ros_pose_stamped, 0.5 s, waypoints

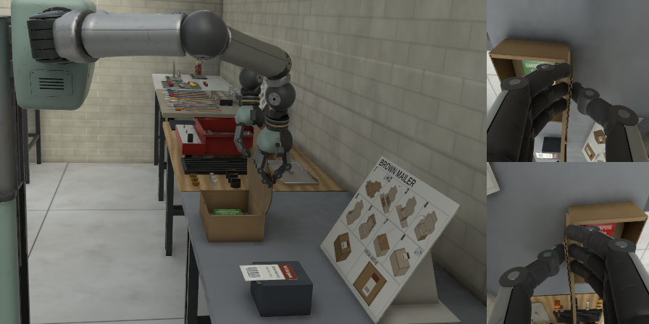R 607 -148 996, 0 21 -98, -100 0 -1, 0, tips 0 -8 144, 23 6 146, 0 6 146, -23 7 146. L 606 158 994, -1 -21 -98, 100 0 -1, 0, tips 0 9 144, 23 -6 146, 0 -6 146, -23 -5 146. Base. Camera 253 -1629 1415, 18 95 -24, 98 -17 5
right_pose: {position: {x: 0.6074, y: -0.1480, z: 0.9963}, orientation: {x: -0.704, y: 0.703, z: 0.073, w: 0.076}}
right_gripper: {position: 0.0000}
right_thumb: {thumb_x: 0.0000, thumb_y: -0.0081, thumb_z: 0.1444}
right_index: {index_x: 0.0230, index_y: 0.0059, index_z: 0.1461}
right_middle: {middle_x: 0.0000, middle_y: 0.0065, middle_z: 0.1463}
right_ring: {ring_x: -0.0230, ring_y: 0.0071, ring_z: 0.1462}
left_pose: {position: {x: 0.6057, y: 0.1578, z: 0.9936}, orientation: {x: 0.704, y: 0.703, z: -0.077, w: 0.072}}
left_gripper: {position: 0.0000}
left_thumb: {thumb_x: 0.0000, thumb_y: 0.0091, thumb_z: 0.1439}
left_index: {index_x: 0.0230, index_y: -0.0055, index_z: 0.1464}
left_middle: {middle_x: 0.0000, middle_y: -0.0055, middle_z: 0.1457}
left_ring: {ring_x: -0.0230, ring_y: -0.0054, ring_z: 0.1460}
base: {forward: 0.0000, left: 0.0000, turn_left: 0.000}

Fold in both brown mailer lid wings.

right_pose: {position: {x: 0.6061, y: -0.1486, z: 0.9984}, orientation: {x: -0.703, y: 0.703, z: 0.073, w: 0.076}}
right_thumb: {thumb_x: 0.0000, thumb_y: 0.0187, thumb_z: 0.1273}
right_index: {index_x: 0.0230, index_y: -0.0084, index_z: 0.1388}
right_middle: {middle_x: 0.0000, middle_y: -0.0092, middle_z: 0.1386}
right_ring: {ring_x: -0.0230, ring_y: -0.0086, ring_z: 0.1384}
left_pose: {position: {x: 0.6034, y: 0.1581, z: 0.9969}, orientation: {x: 0.704, y: 0.703, z: -0.077, w: 0.072}}
left_gripper: {position: 0.0003}
left_thumb: {thumb_x: 0.0000, thumb_y: -0.0172, thumb_z: 0.1275}
left_index: {index_x: 0.0230, index_y: 0.0103, index_z: 0.1386}
left_middle: {middle_x: 0.0000, middle_y: 0.0082, middle_z: 0.1391}
left_ring: {ring_x: -0.0230, ring_y: 0.0095, ring_z: 0.1393}
base: {forward: -0.0002, left: 0.0000, turn_left: 0.000}
